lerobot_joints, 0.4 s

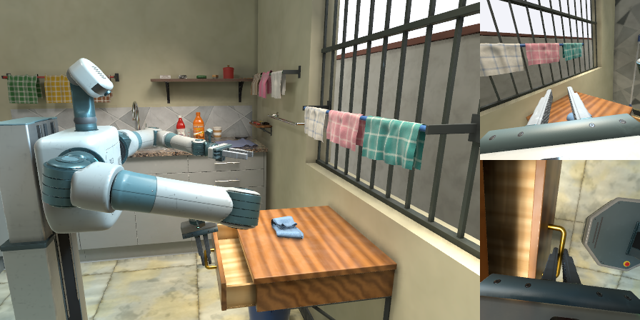R joints 80 9 -108 122 -117 83 28, 413 33 739, 15 0 -99, -99 0 -15, 12. L joints 70 80 -77 131 -10 -11 93, 613 255 1089, 77 -64 -4, -64 -77 0, 39. Torso joints 637. Base. Camera 375 -1017 1372, 15 96 -23, 99 -16 -1
{"right_j1.pos": 80.2, "right_j2.pos": 9.1, "right_j3.pos": -107.9, "right_j4.pos": 122.4, "right_j5.pos": -117.0, "right_j6.pos": 83.1, "right_j7.pos": 27.9, "right_grip.pos": 9, "left_j1.pos": 69.9, "left_j2.pos": 80.2, "left_j3.pos": -76.9, "left_j4.pos": 130.9, "left_j5.pos": -10.1, "left_j6.pos": -11.0, "left_j7.pos": 93.4, "left_grip.pos": 31, "t1.pos": 637.2, "forward.pos": 0.0, "left.pos": 0.0, "turn_left.pos": 0.0}

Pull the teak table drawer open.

{"right_j1.pos": 77.7, "right_j2.pos": 6.2, "right_j3.pos": -108.7, "right_j4.pos": 128.8, "right_j5.pos": -118.7, "right_j6.pos": 87.4, "right_j7.pos": 37.1, "right_grip.pos": 5, "left_j1.pos": 70.0, "left_j2.pos": 80.2, "left_j3.pos": -76.9, "left_j4.pos": 131.0, "left_j5.pos": -10.1, "left_j6.pos": -11.0, "left_j7.pos": 93.4, "left_grip.pos": 31, "t1.pos": 637.2, "forward.pos": 0.2, "left.pos": 0.0, "turn_left.pos": 0.0}
